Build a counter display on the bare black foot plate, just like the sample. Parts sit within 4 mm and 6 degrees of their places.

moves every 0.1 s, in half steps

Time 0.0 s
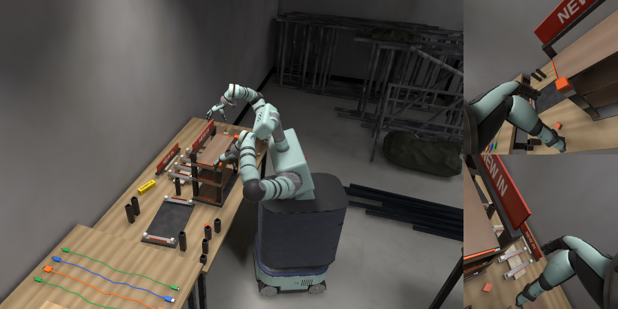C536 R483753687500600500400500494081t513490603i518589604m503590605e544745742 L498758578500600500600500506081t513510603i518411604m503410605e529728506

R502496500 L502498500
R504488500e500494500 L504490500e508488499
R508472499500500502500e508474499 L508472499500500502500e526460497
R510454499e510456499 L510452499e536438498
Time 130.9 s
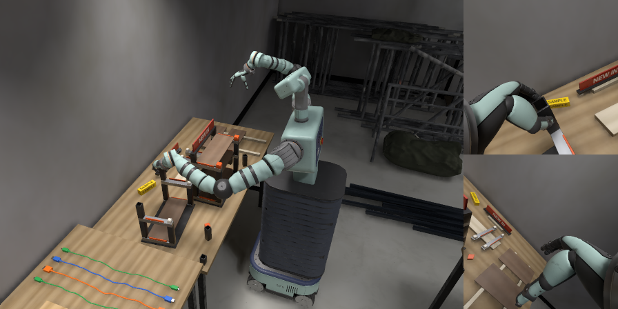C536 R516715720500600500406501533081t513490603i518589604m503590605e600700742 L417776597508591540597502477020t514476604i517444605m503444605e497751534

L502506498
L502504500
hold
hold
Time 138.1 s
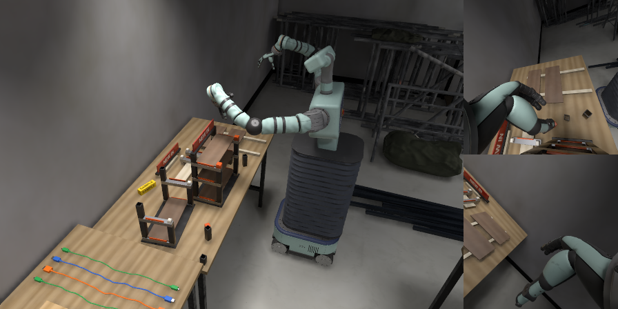C536 R562715796501600500406501533081t513490603i518589604m503590605e646700818 L496745683534592479520471407029t513481604i518440605m503440605e535727627

L534562559482564506500
L534562557483566508500
L532562557483566510500e511530585
L532562557485564512500e516530577
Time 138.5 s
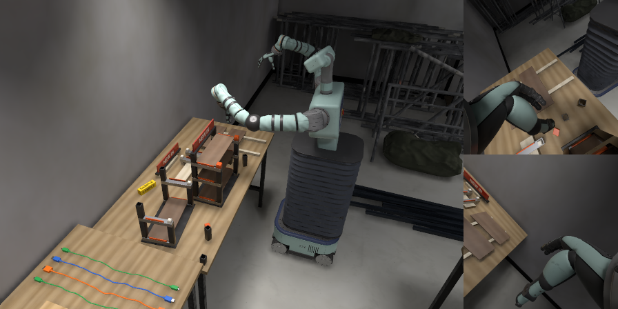C536 R562715796501600500406501533081t513490603i518589604m503590605e646700818 L502760695512588454476458413029t513481604i518440605m503440605e536732644

L534564555487564513500e516528565
L533562553487564515500
L535564553490564517500
L535562551492564517500
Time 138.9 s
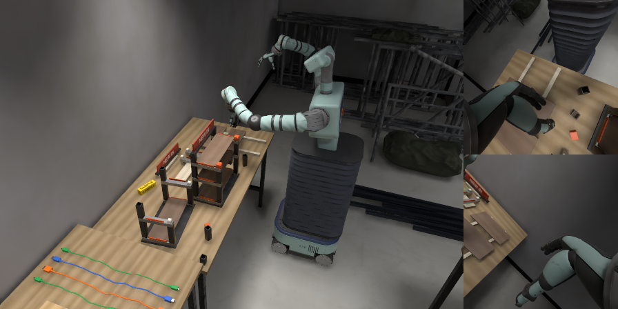C536 R562715796501600500406501533081t513490603i518589604m503590605e646700818 L507774708477583448444446438029t513481604i518440605m503440605e540739657

L533562549494564519500
L533562549496564519500
L535562549498566518500e524540522
L533564547500566520500e519532510
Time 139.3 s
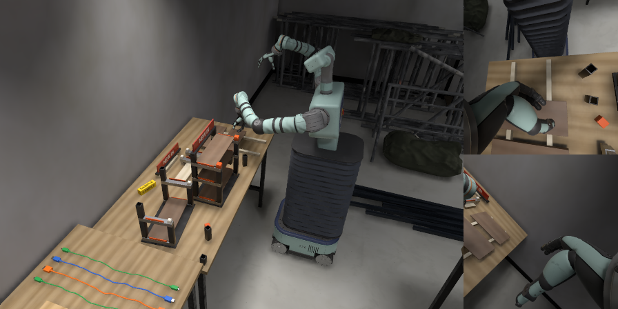C536 R562715796501600500406501533081t513490603i518589604m503590605e646700818 L514790721441574468429433477029t513481604i518440605m503440605e546750665

L531564545504566520500
L531564545506564518500
L529564545508564517500
L526562544508564517500
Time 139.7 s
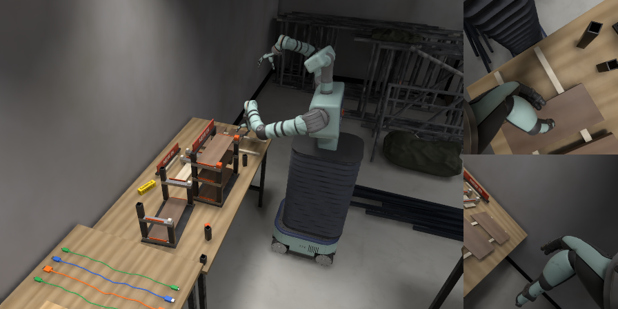C536 R562715796500600500406501533081t513490603i518589604m503590605e646699818 L520805733424565505435424508029t513481604i518440605m503440605e552760665

L524560536507554513500
L517556526507540509500
L509536513505524506500
L504514502
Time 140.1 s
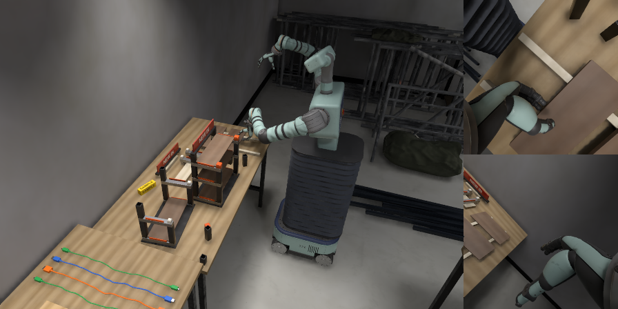C536 R562715796500600500406501533081t513490603i518589604m503590605e646700818 L523815739424560526444420521029t513481604i518440605m503440605e555766664

L502502498
L502500496
hold
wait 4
L500496496
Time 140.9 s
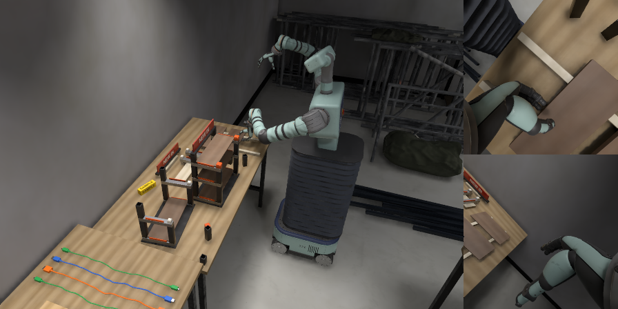C536 R562715796500600500406501533081t513490603i518589604m503590605e646700818 L523816739424560527444420521029t513481604i518440605m503440605e556766664

hold
hold
hold
L502514498
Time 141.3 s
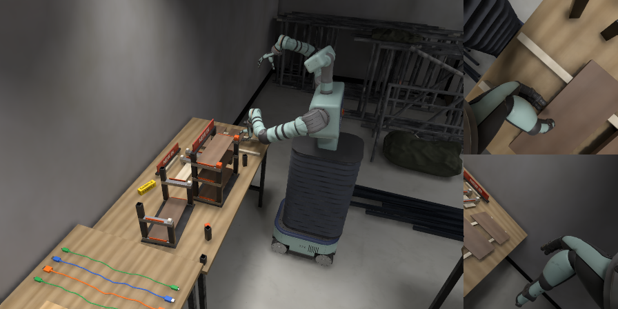C536 R562715796500600500406501533081t513490603i518589604m503590605e646700818 L522816739424560527444420521029t513481604i518440605m503440605e555766664

L504530498502500500500
L504534498
L502530498
L500520498
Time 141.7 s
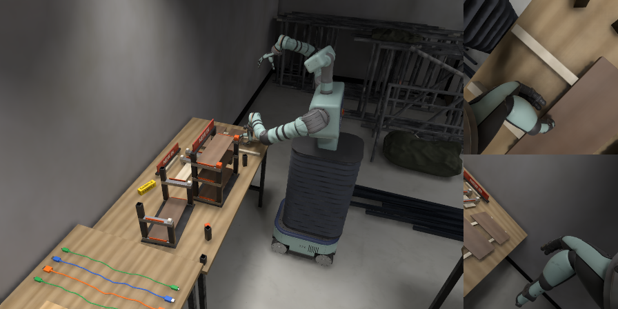C536 R562715796500600500406501533081t513490603i518589604m503590605e646700818 L523823739424560527444420520029t513481604i518440605m503440605e557768664

L498512498
L492506499
L488500503
L482498504
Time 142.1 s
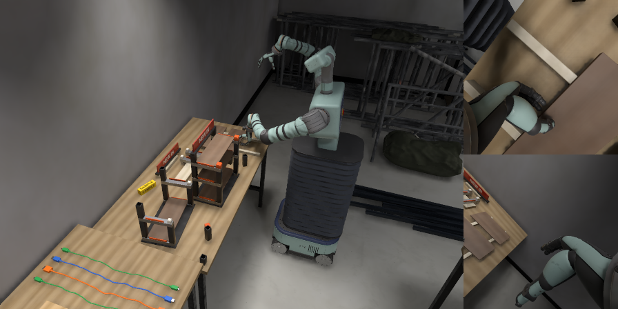C536 R562715796500600500406500533081t513490603i518589604m503590605e646699818 L521825740425560527444420520028t513481604i518440605m503441605e558768666

L479498506
L479498506
L482498504m500497501
L488498501
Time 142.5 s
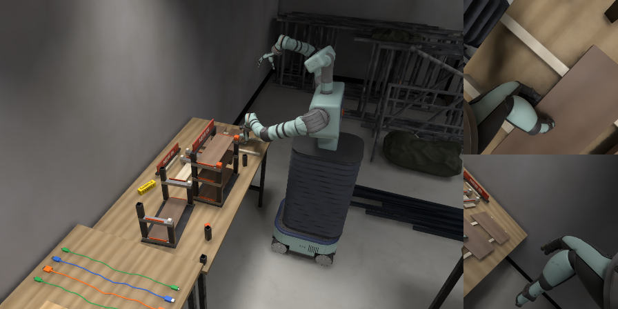C536 R562715796500600500406501533081t513490603i518589604m503590605e646700818 L517825741425560527444420520028t513481604i518440605m503442605e558765669

L494498501t500498500i500503500m500501501
Lt500496500i500506500m500504500
Lt500496500m500505500
Lt500496500i500506500m500505500
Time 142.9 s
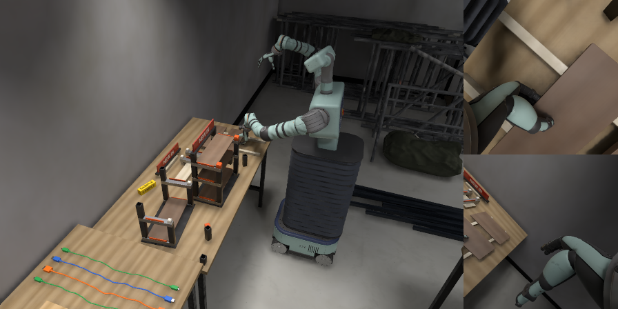C536 R562715796501600500406501533081t513490603i518589604m503590605e646700818 L516826742425560527444420520020t513478604i518444606m503445605e558765670

Lt500496500i500501500m500505500
Li500499500m500505500
Lt500497501m500505500
Lt500497501m500501500
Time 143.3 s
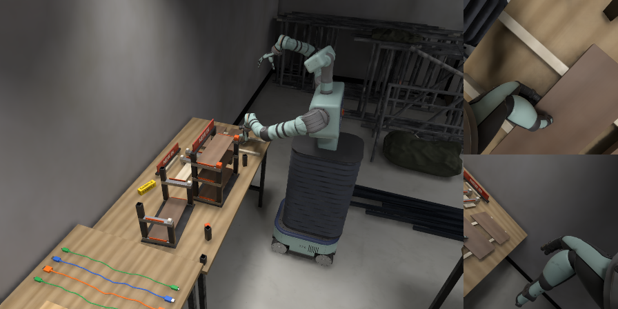C536 R562715796500600500406501533081t513490603i518589604m503590605e646699818 L516826742424560527444420520015t513474604i518444606m503450606e558765670

Lt500495500
Lt500493499
Lt500495498i500504499m500504498
Lt501489496i500509497m500507497
Lt502482493i499513496m500509496
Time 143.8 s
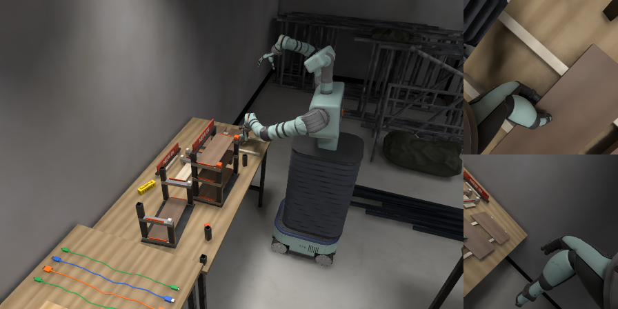C536 R562715796500600500406501533081t513490603i518589604m503590605e646699818 L516825742424559527444420520009t513470604i518447605m503450606e558765670

Lt502480492i499512496m501510496
Li499510497m501509496
hold
hold
L500480496
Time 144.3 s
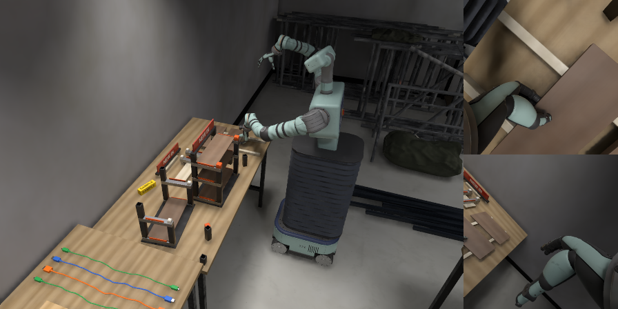C536 R562715796500600500406501533081t513490603i518589604m503590605e646700818 L516825742424559527444419520008t513470604i517449604m504451606e558765670

L502458496
L502436498
L500418498
L493408493500502500500
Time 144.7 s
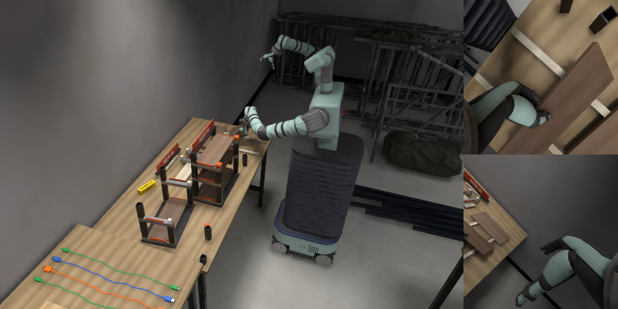C536 R562715796500600500406501533081t513490603i518589604m503590605e646699818 L515811741425560528444420520004t513467604i517451604m504451605e554762667

L486406485500506500500
L475408472500510498500
L464410463498512498500
L456412460498512498500
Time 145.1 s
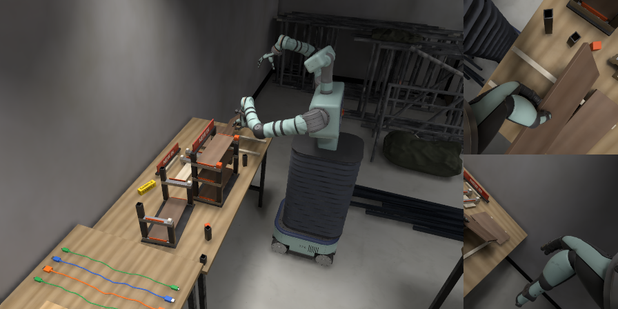C536 R562715796500600500406501533081t513490603i518589604m503590605e646699818 L509792736428561533445421526004t515468604i517450604m504452605e548755661

L456414458500514498500
L456414458500514498500t499483493i500507498
L455416456498514498500
L457416452498512498500
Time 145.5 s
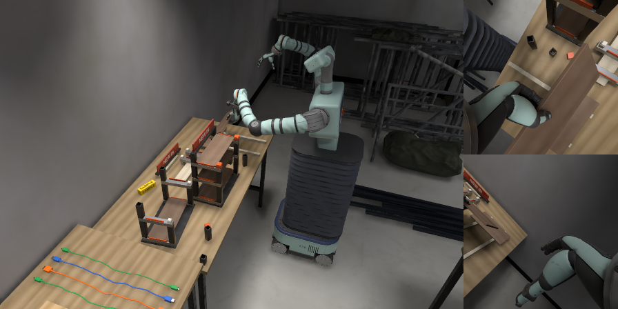C536 R562715796500600500406501533081t513490603i518589604m503590605e646699818 L500776728432562539446422531004t514467604i517450604m504452605e541746654

L459418448500510498500
L460422444500508498500
L462426439498506498500
L462426437498504498500
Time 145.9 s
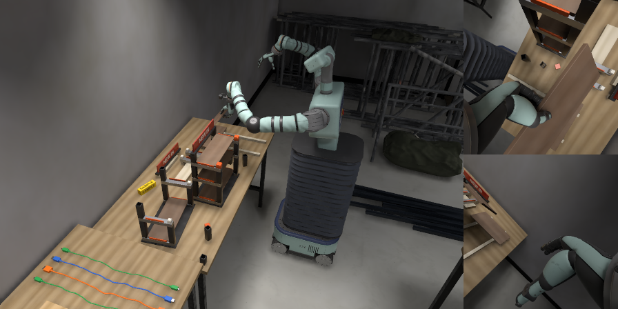C536 R562715796500600500406501533081t513490603i518589604m503590605e646699818 L490758715437564543447424536004t514467604i517450604m504452605e537736647

L463428435498504498500
L463430433
L465432433500502500500t498484493
L469434427500498498500
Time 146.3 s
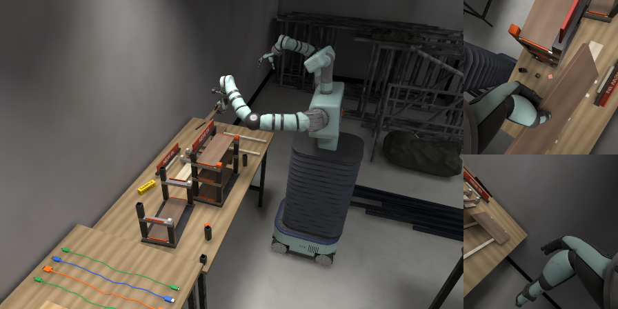C536 R562715796500600500406501533081t513490603i518589604m503590605e647699818 L482743700438566544446424538004t514467604i517450604m504452605e535727639

L472438420498494498500
L476444418498490500500
L478450416498486500500
L479452414498484498500
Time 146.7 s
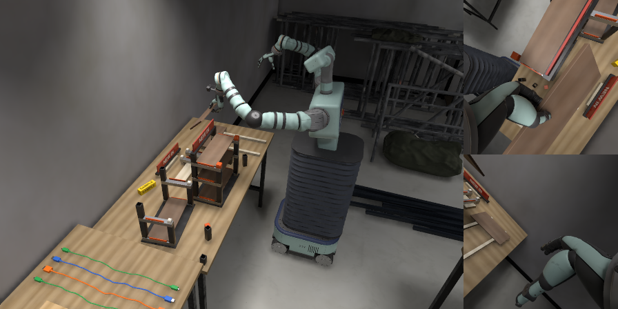C536 R562715796500600500406501533081t513490603i518589604m503590605e647699818 L476732682436567537442426534004t514467604i517450604m504452605e535718630

L481454411500482498500
L483454411500482500500
L483456409498482498500
L485456411498482498500
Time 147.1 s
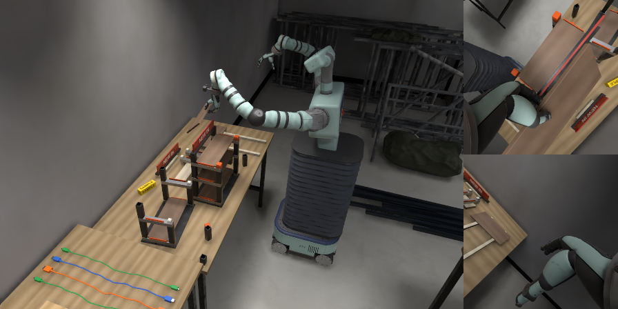C536 R562715796500600500406501533081t513490603i518589604m503590605e647699818 L471723663433568528437427526004t514467604i517450604m504452605e537710621

L485458413500482500500
L486460417500482500500
L487462425498484498500
L490470443498488500500t497484493
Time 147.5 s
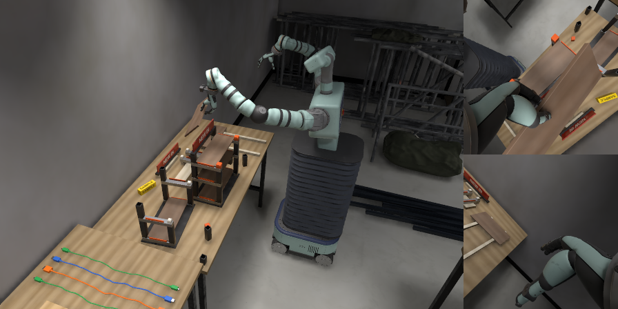C536 R562715796500600500406501533081t513490603i518589604m503590605e646699818 L467715645431569520433428519004t514467604i517450604m504452605e539704617

L494478462500490500500
L500488482
L504494496
L504496500498500502500
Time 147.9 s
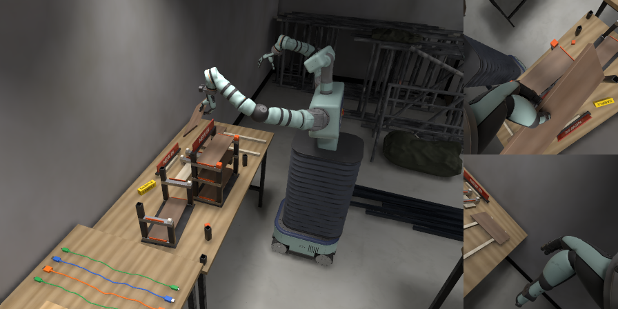C536 R562715796501600500406501533081t513490603i518589604m503590605e646700818 L466714642430569517433428516004t513467604i517450604m504452605e540702617

hold
hold
hold
hold
hold
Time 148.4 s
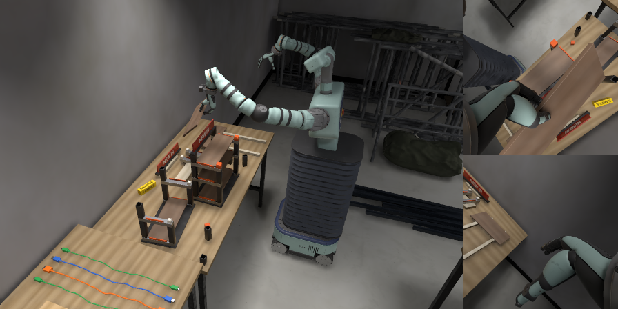C536 R562715796501600500406501533081t513490603i518589604m503590605e646699818 L466713642430569517433428517004t513467604i517450604m504452605e540702617

L506496501
hold
hold
hold
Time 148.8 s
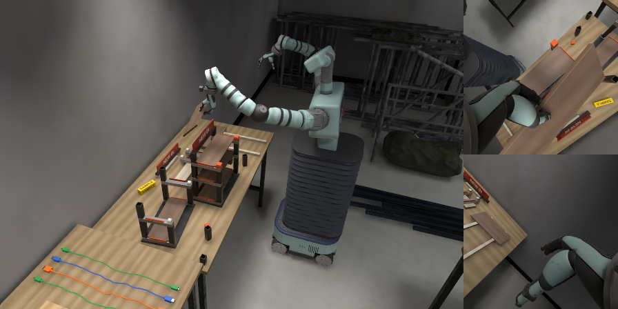C536 R562715796501600500406501533081t513490603i518589604m503590605e646699818 L467714642430569517433428517004t513467604i517450604m504452605e540702617

B500503500
B500511500
B500523499
B500534499
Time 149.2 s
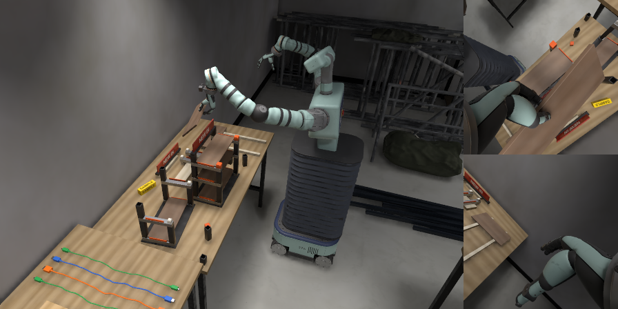C536 R562715795500600499406501533081t513490603i518589604m503590605e645699813 L466713641430569517433428517004t513467604i517450604m504452605e538702612

B500544499
B500553500
B500560499
B500563499
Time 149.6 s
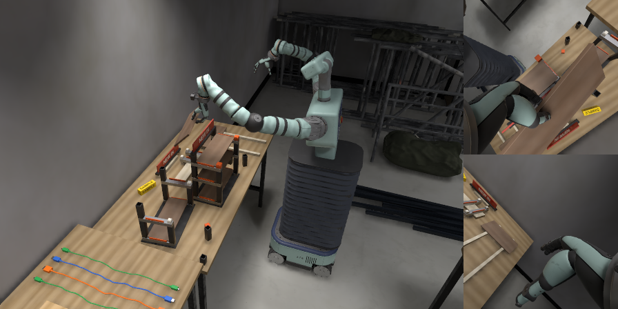C536 R553715770501600500406501533081t513490603i518589604m503590605e637699792 L457714617430569517433428517004t513467604i517450604m504452605e530702591

B500564499
B500563499
B500560499
B500555499
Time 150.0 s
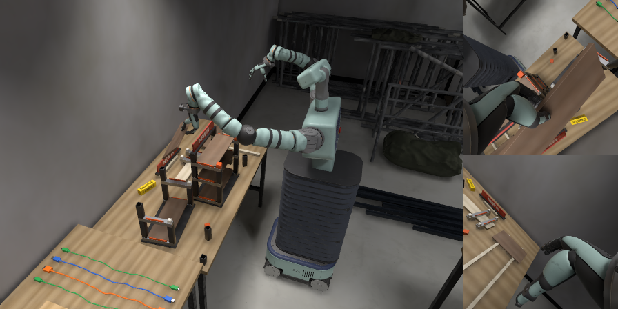C536 R544715744501600500406501534081t513490603i518589604m503590605e629699766 L448714591430569518433428517004t513467604i517450604m504452605e521702566

B500547499
B500538500
B500527500
B500515500
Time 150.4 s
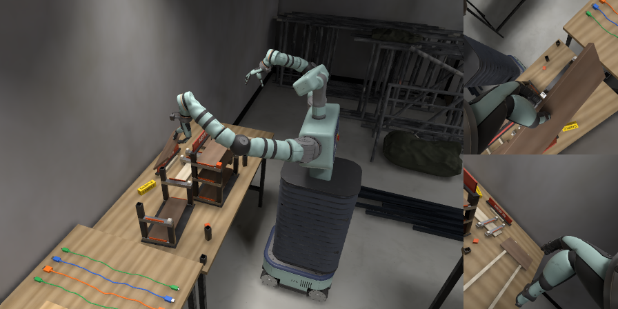C536 R538715728501600500406501534081t513490603i518589604m503590605e624700750 L442714574430569518433428517004t513467604i517450604m504452605e515702550

hold
hold
hold
hold
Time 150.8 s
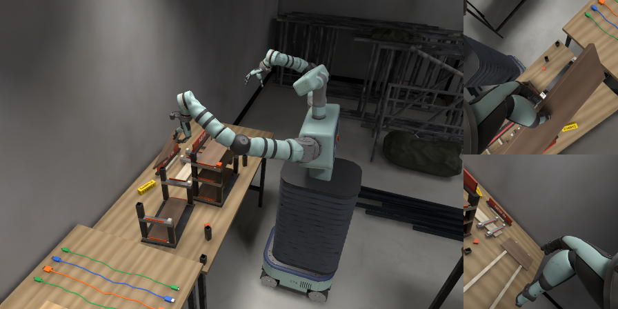C536 R539715729500600499406501534081t513490603i518589604m503590605e623700749 L442713575430569517433428518004t513467604i517450604m504452605e515702549

hold
hold
hold
hold
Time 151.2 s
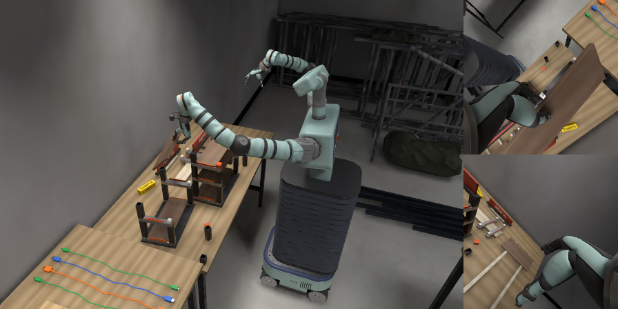C536 R538715727501600500406501534081t513490603i518589604m503590605e623699749 L442714574430569518433428517004t513467604i517450604m504452605e515702548

hold
L501510492
L496528480e499516486
L489548467500498500500e500526480
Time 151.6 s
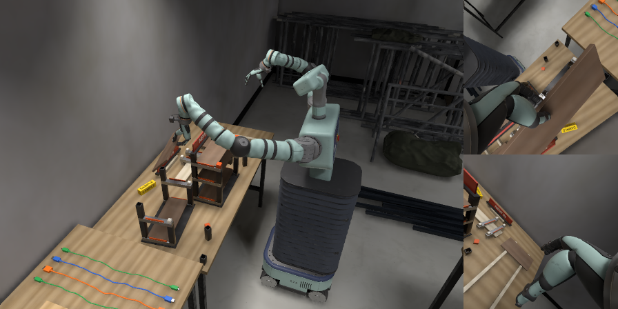C536 R539715728500600500406501534081t513490603i518589604m503590605e623700749 L441717573430569517433428517004t513467604i517450604m504452605e515704546

L484562457500498498500
L483574453
L483580453500498500500
L484582457
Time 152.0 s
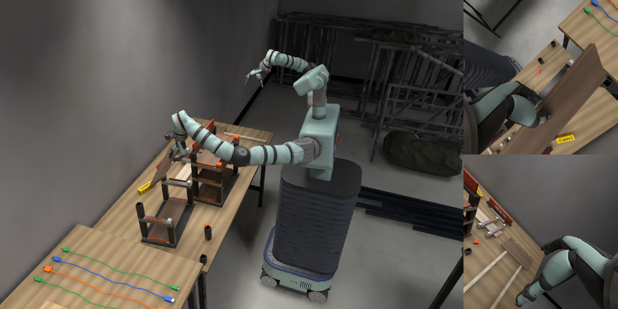C536 R538715728501600500406501534081t513490603i518589604m503590605e623699749 L437733563431570517432429517004t513467604i517450604m504451605e515713541

L486584465498498500500
L494588477
L499588488500500500500
L501574494
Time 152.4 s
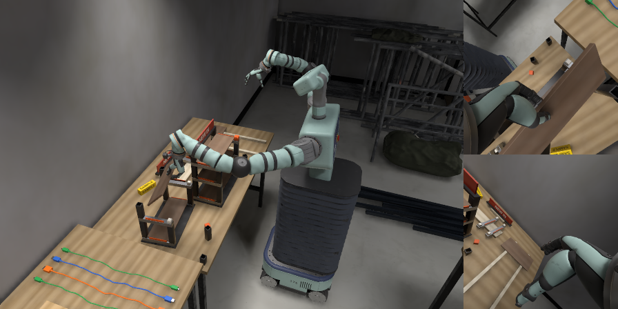C536 R538715728501600500406501534081t513490603i518589604m503590605e623699749 L434754558431570516432429517004t513467604i517450604m504451605e516724538

L504556498
L506532501
L506512501
L504502500
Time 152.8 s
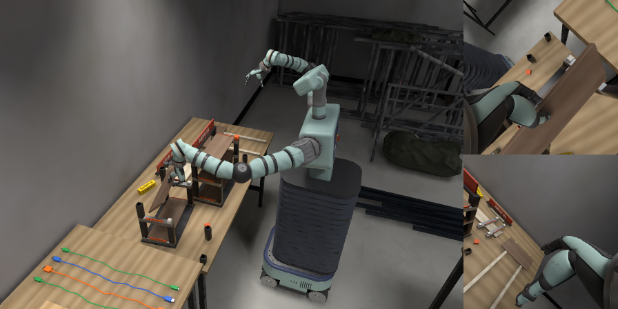C536 R538715728501600500406501534081t513490603i518589604m503590605e623699749 L434763557431570516432429517004t513467604i517450604m504451605e517729536

hold
hold
hold
hold
